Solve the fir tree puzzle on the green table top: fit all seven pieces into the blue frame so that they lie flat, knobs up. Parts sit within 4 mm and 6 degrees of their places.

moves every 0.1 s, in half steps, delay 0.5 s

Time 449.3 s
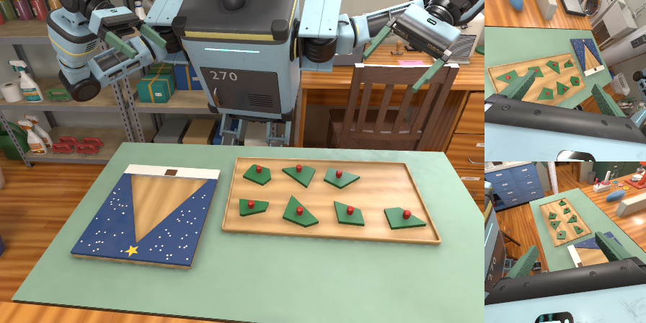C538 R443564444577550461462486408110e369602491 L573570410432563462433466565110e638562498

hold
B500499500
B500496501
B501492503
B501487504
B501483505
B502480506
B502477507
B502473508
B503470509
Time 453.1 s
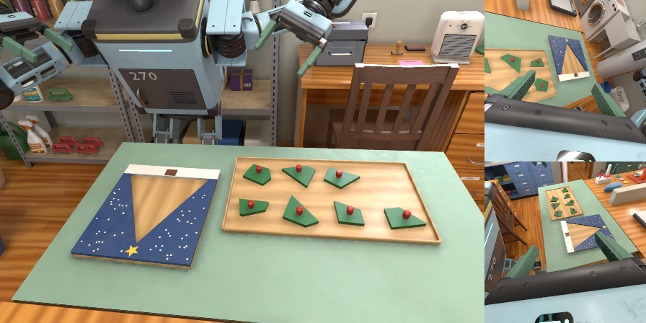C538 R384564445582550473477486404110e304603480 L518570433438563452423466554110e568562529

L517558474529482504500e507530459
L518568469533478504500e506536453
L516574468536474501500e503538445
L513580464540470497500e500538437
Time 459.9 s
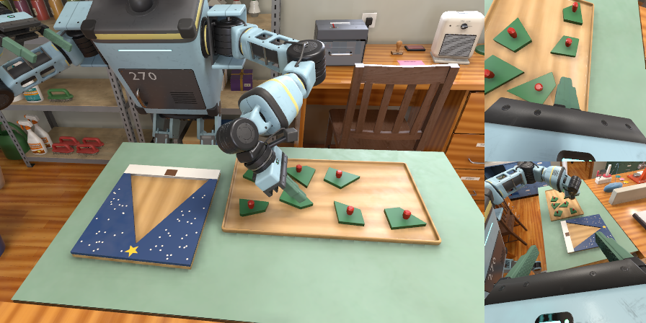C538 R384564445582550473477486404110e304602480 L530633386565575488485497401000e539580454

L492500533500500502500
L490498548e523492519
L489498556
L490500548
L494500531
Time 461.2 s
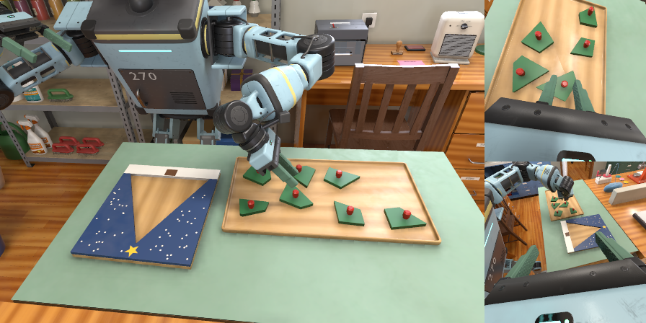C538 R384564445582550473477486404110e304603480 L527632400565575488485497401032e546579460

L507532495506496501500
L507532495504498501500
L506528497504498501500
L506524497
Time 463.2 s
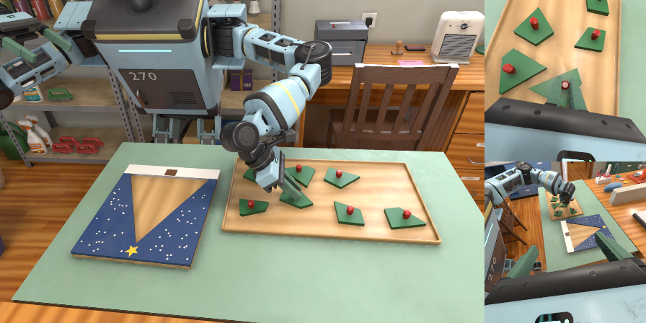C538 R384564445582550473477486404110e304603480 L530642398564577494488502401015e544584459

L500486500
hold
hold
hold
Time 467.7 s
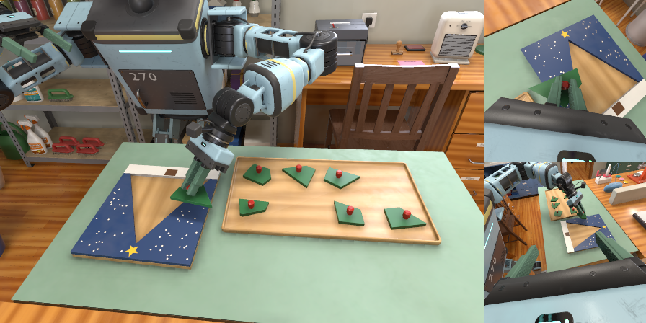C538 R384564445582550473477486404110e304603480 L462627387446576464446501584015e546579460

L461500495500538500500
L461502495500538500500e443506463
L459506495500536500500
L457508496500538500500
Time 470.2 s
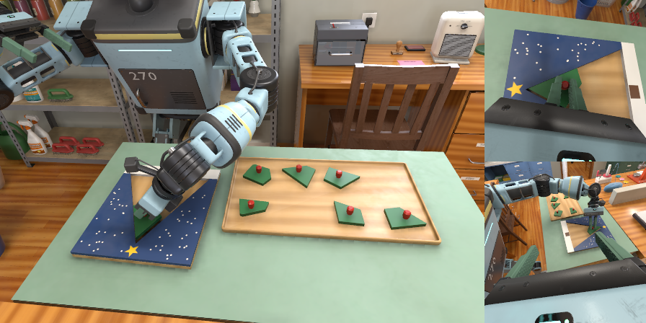C538 R384564445582550473477486404110e304602480 L435638383436574520531501595015e507592439

L499510494
hold
L500502502
hold
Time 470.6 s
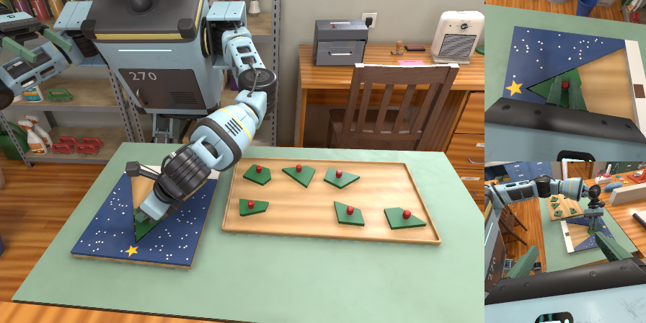C538 R384564445582550473477486404110e304602480 L435640382436574520531501595015e506593439

hold
hold
hold
hold
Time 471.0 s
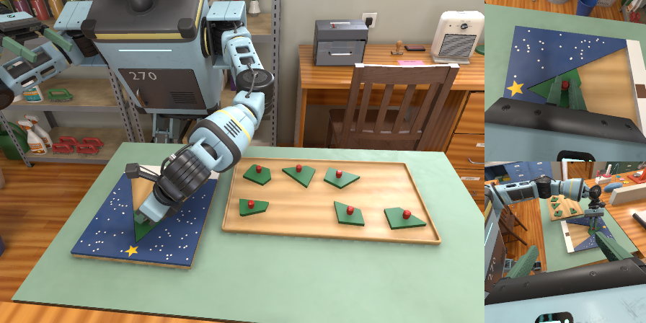C538 R384564445582550473477486404110e304603480 L435641382436574520531501595015e505593439

L500498502
L500494502
L500490500
L500492500
L500496500
hold
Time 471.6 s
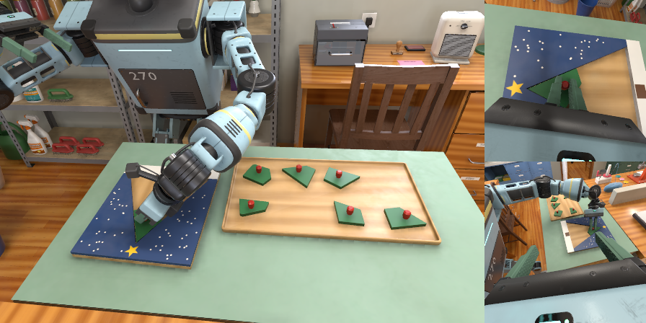C538 R384564445582550473477486404110e304602480 L435641382436574520531501595015e506593439

hold
hold
hold
L498502500
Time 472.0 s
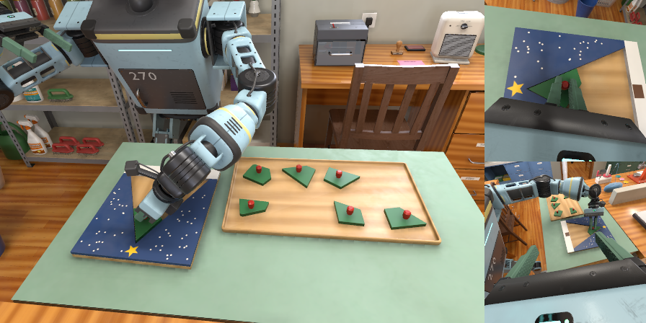C538 R384564445582550473477486404110e304602480 L435639382436574520531501595015e506592439

L498506500
L498508500
L500510500
L500510498
L499508494
L499510494
L500502502
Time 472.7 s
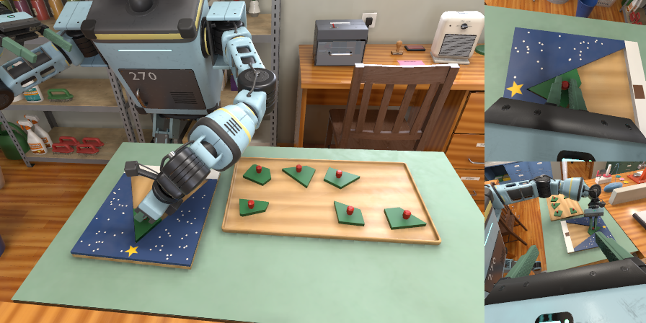C538 R384564445582550473477486404110e304602480 L435640382436574520531501595015e506593439

hold
hold
hold
hold
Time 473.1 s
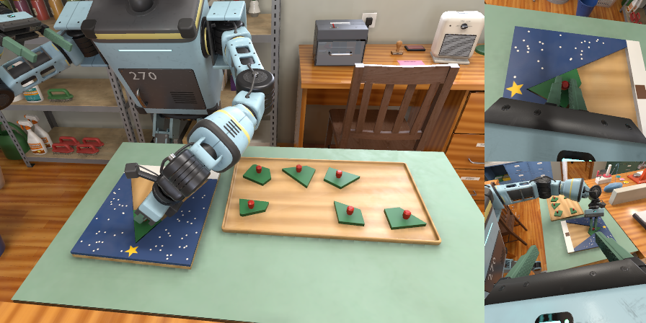C538 R384564446582550473477486404110e304602480 L435641382436574520531501595015e505593439

hold
L502498502
L502494502
L500492500
L498492500
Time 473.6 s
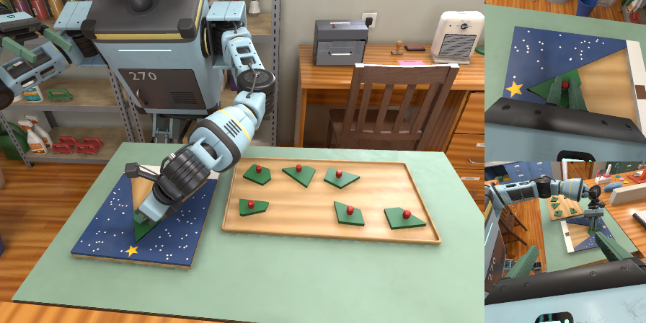C538 R384564445582550473477486404110e304602480 L435641382436574520531501595015e506593439

hold
L500498500
hold
hold
hold
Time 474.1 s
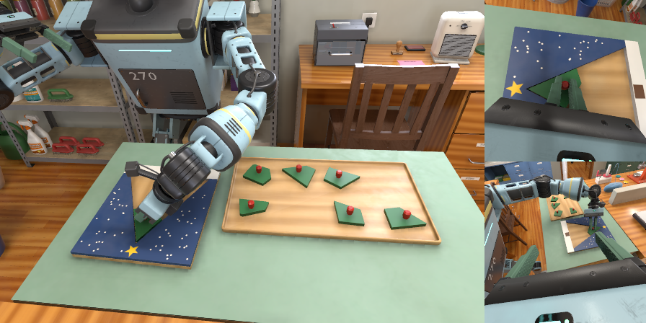C538 R384564445582550473477486404110e304602480 L435640382436574520531501595015e506592439

L500502500
L500506500502500498500
L500510500
L500510500
L500510498
L499510494
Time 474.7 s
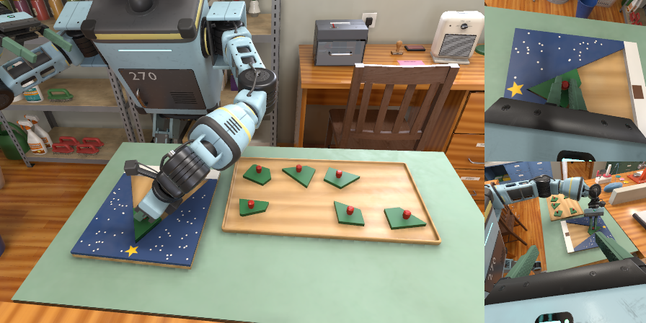C538 R384564445582550473477486404110e304602480 L435639382436574520531501595015e506592439

L500500500500500500500
L500502502
hold
hold
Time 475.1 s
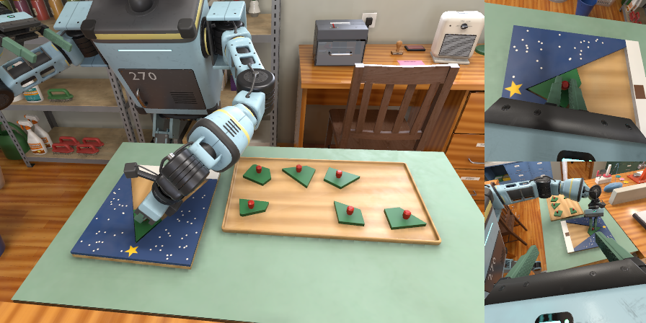C538 R384564445582550473477486404110e304602480 L435641382437575521531500595015e505593439

hold
hold
L500498502
L500494502
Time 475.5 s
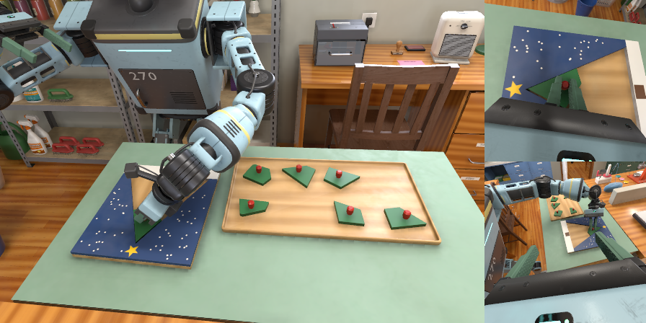C538 R384564445582550473477486404110e304603480 L435641382436574521531500595015e505593439

L500490500
L500492500
L500496500
hold
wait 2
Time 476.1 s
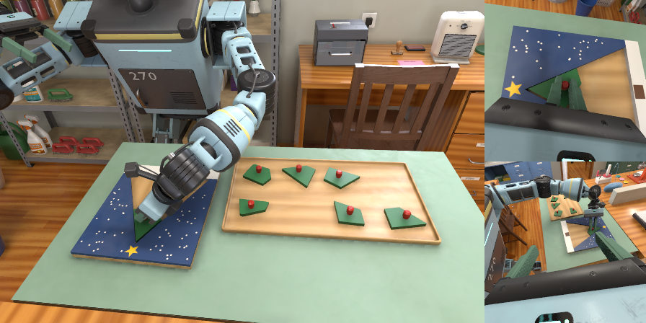C538 R384564445582550473477486404110e304602480 L435640383437575521531500595015e506593439

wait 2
L500504500
L500506500
L500508500
L500506500
L500506500
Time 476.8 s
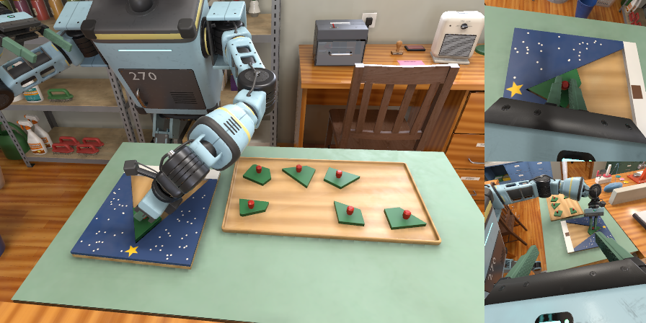C538 R384564445582550473477486404110e304602480 L435639383437575521531500595015e506592439

L500506500
L500508500
L500510500
hold
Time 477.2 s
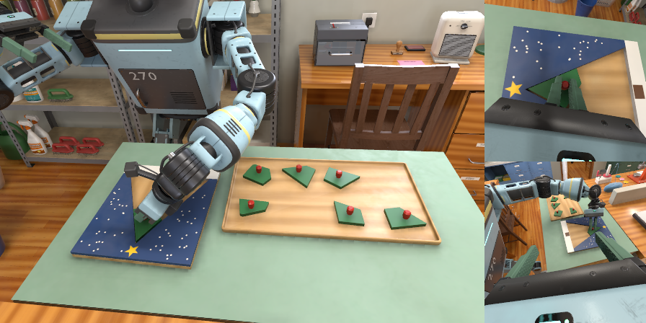C538 R384564445582550473477486404110e304602480 L435640383437574521531500595015e506593439

L500508500
hold
L500508502
L502508500
L502506498
L500508498
hold
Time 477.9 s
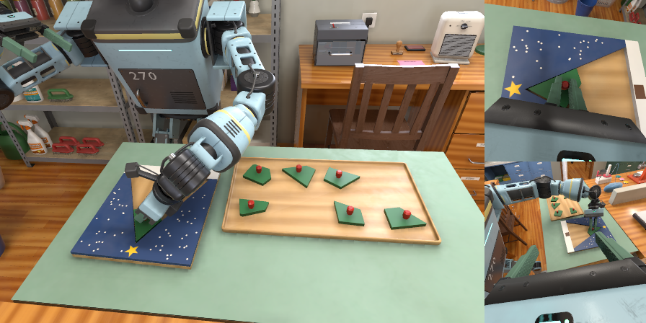C538 R384564445582550473477486404110e304603480 L435641383436574521531500595015e505593439

L498506500
hold
L498508500
L498508502
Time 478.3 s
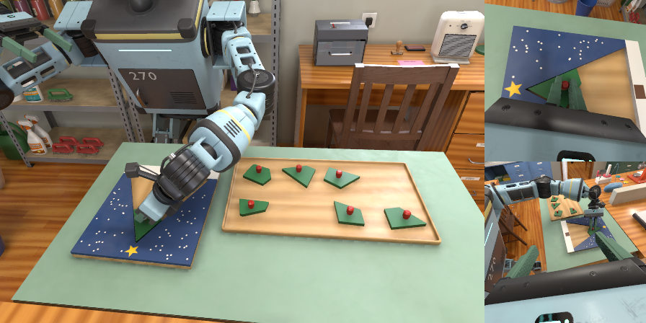C538 R384564446582550473477486404110e304602480 L435641383436574521531500595015e505593439

L499508504
hold
L501508504
L503508504
L504508503
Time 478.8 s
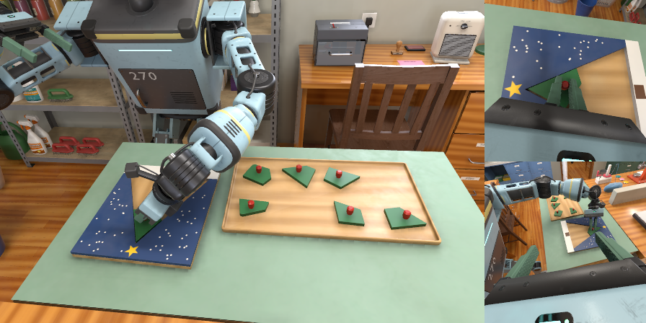C538 R384564445582550473477486404110e304602480 L435641383436574521531500595015e506593439

L504508501
L506508499
L506508497
L503508496
L503508494
L501508494
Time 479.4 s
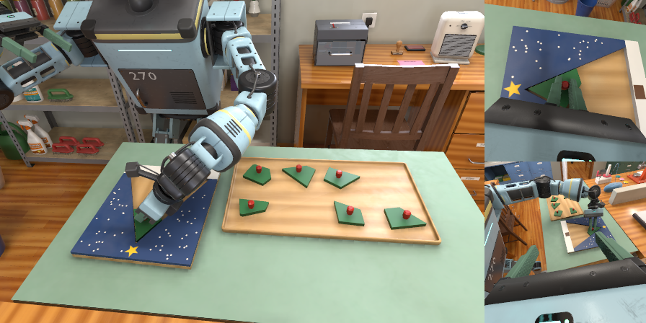C538 R384564445582550473477486404110e304602480 L435641383436574520531501595015e506593439

L497508496
L496508497
L496506499
L494508503
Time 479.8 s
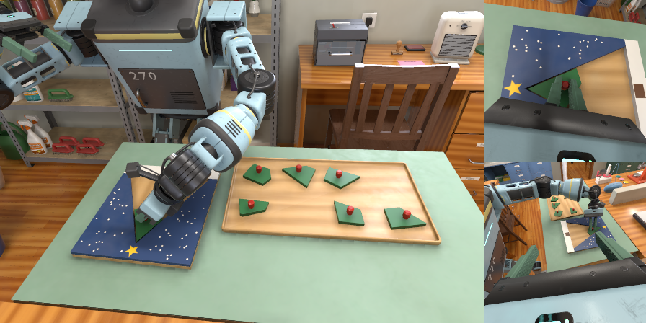C538 R384564446582550473477486404110e304602480 L435641382436574521531500595015e505593439

L494508503
L495506505
L495508507
L493508509
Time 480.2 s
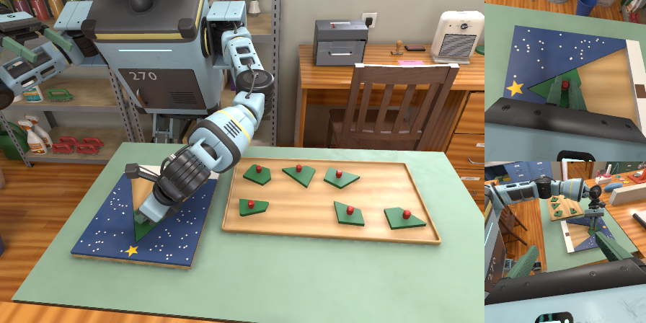C538 R384564445582550473477486404110e304602480 L435641382436574521531500595015e505593439

L493508509
L495508509
hold
hold
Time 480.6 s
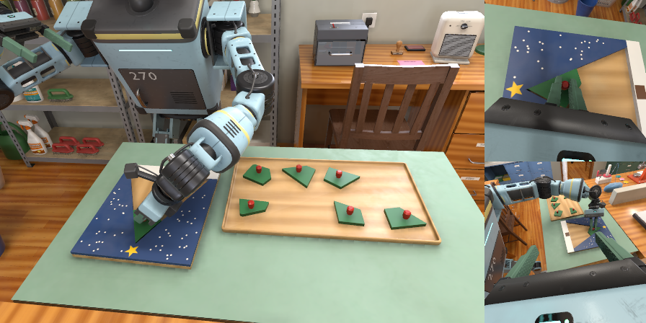C538 R384564445582550473477486404110e304602480 L435641382436574520531501595015e505593439

L499508504
L501508506
L503508506
L504508501
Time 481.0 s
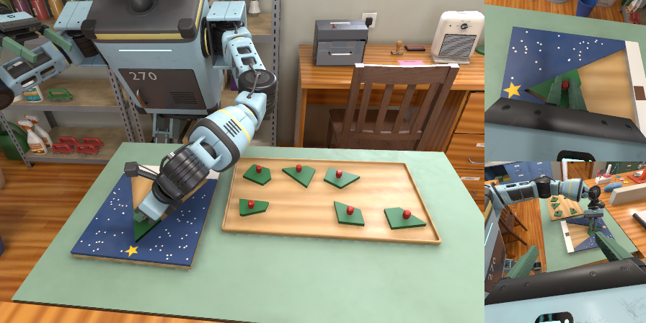C538 R384564445582550473477486404110e304602480 L434641383436574520531501595015e506593439

L508508499
L510508499
L512508496
L510508497
L505508495
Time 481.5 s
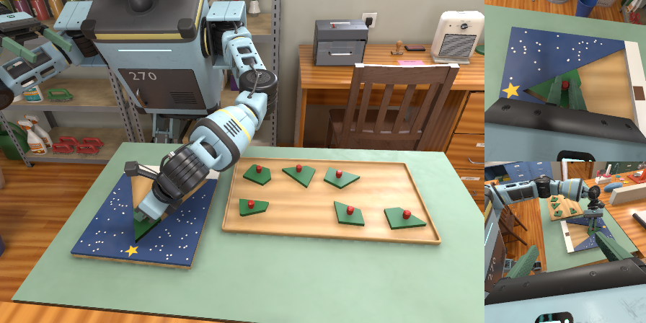C538 R384564445582550473477486404110e304602480 L434641384436574520531501595015e507593439

L503508496
hold
L501508494
hold
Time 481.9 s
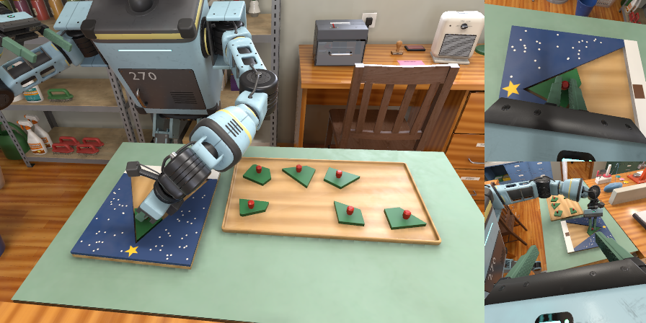C538 R384564445582550473477486404110e304602480 L436641383436574521531501595015e507594439

L499508494
L499508494
L499508494
L499508494
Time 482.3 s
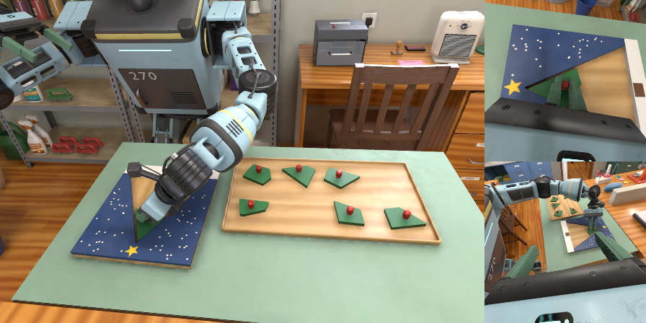C538 R384564446582550473477486404110e304602480 L436641383436574521531500595015e506594439

L497508496
hold
L498506500
L496508501
